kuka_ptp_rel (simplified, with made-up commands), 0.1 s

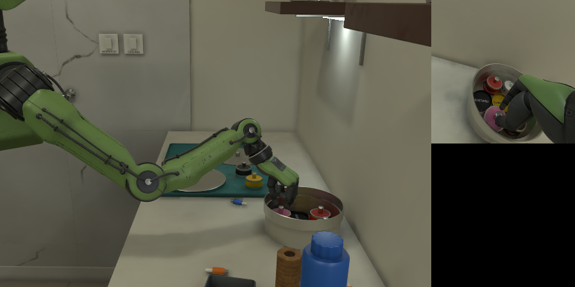R joints 39 30 74 -87 49, 620 -464 68, 7 6 -100, 49 -87 -2, 7, tips 14 30 125, 16 60 126, 7 44 67, -10 41 60. Torso joints 690. Base. Camera -164 -1216 585, 57 76 -31, 80 -59 1

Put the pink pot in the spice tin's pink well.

PTP_REL {A1 1.47, A2 0.28, A3 0.78, A4 -2.20, A5 -0.67}
GRIP(13.4)
SET_index({index_x 0.0, index_y 1.3, index_z 0.1})
SET_middle({middle_x 0.1, middle_y 0.6, middle_z 1.8})
SET_ring({ring_x 0.0, ring_y -0.2, ring_z 2.8})
